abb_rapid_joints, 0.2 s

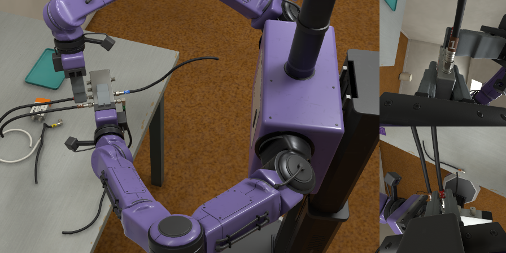R joints 125 5 54 62 1 -91 46, 556 26 1117, -12 31 -94, 33 -88 -33, 12. L joints 114 50 51 117 78 -32 121, 505 3 1109, 31 -95 0, 0 0 100, 24. Torso joints 765. Camera 231 833 2049, 4 -63 -78, -99 -11 4
T_ROB_R: MoveAbsJ [124.8,5.1,54.0,61.6,1.4,-91.5,45.5], vmax, fine, tool0;
T_ROB_R: g_MoveTo 11.7;
T_ROB_L: MoveAbsJ [113.9,49.6,50.8,116.6,77.9,-31.8,121.1], vmax, fine, tool0;
T_ROB_L: g_MoveTo 24.0;
Set_torso [765.4];

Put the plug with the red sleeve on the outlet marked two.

T_ROB_R: MoveAbsJ [125.3,5.7,54.0,63.2,1.3,-90.9,45.6], vmax, fine, tool0;
T_ROB_R: g_MoveTo 0.0;
T_ROB_L: MoveAbsJ [113.9,49.7,50.8,116.6,78.0,-31.8,121.1], vmax, fine, tool0;
T_ROB_L: g_MoveTo 0.4;
